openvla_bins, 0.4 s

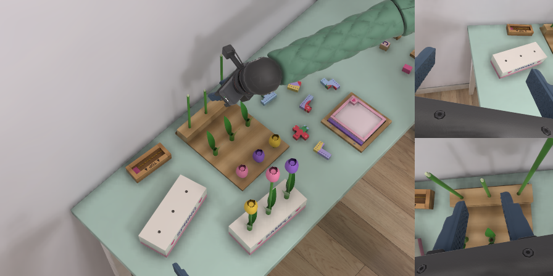R 30 -124 1707, -47 9 88, 60 -70 39, 40. L -114 292 1325, -43 -37 82, 88 -39 28, 110. Base. Camera 2390, -3 -51 -86

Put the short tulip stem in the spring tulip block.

110 143 181 128 129 127 65 128 128 129 128 128 128 255 128 128 128
